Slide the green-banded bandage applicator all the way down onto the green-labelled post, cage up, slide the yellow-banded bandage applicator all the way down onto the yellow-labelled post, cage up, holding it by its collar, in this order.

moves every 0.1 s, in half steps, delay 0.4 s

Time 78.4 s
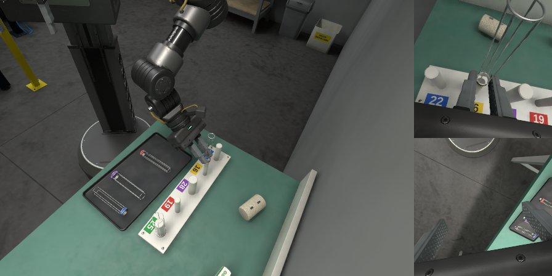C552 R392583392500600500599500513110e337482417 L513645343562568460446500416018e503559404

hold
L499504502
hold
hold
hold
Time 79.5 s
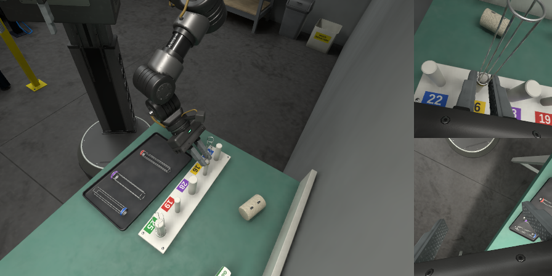C552 R392583392500600500599500513110e337482417 L513650343562568460446500416018e502562403

L500536500
L497528500
L499522502
L500516500
L500510500
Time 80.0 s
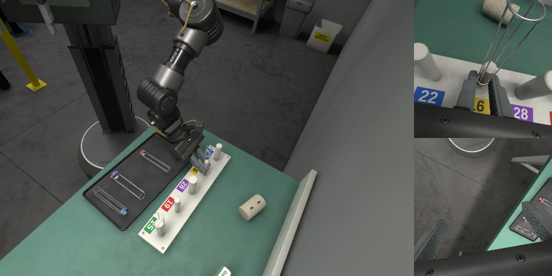C552 R392583392500600500599500513110e337483417 L513661343562568461446500416018e502571403

hold
hold
hold
L500500500499500502519
hold
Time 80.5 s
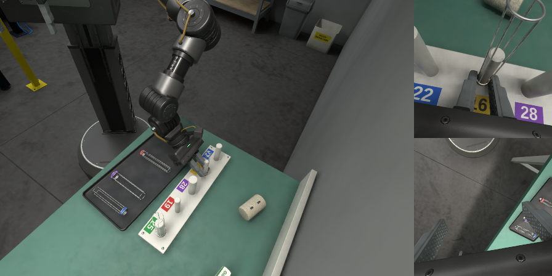C552 R392583392500600500599500513110e337483417 L513666343562568460446500416018e500575403

L500500500500500500500
hold
hold
hold
L496492505
L488482509
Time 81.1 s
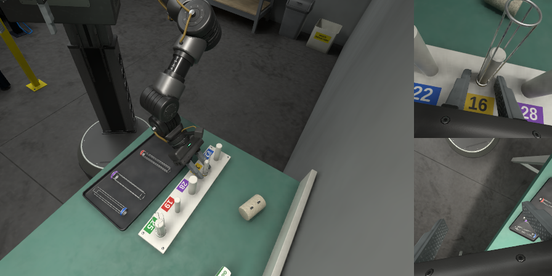C552 R392583392500600500599500513110e337483417 L513666343562568460446499416037e501575403

L478466513500500500540
L468452519500500500540
L462440524500500500540e493462492
L454430528500500500540e479440482
L450424530500500500540e462416471
L448422533501500498540e447406468
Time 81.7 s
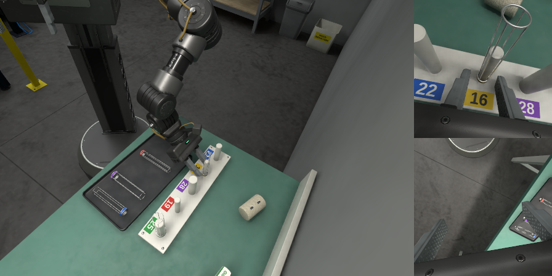C552 R393583392500600500599500513110e337483417 L510663345562568460446500416037e501573403

L450424533501498498534e439400472
L453426533e438402479
L462438527e441416486
L470454520e449432492
L483474512e464456495
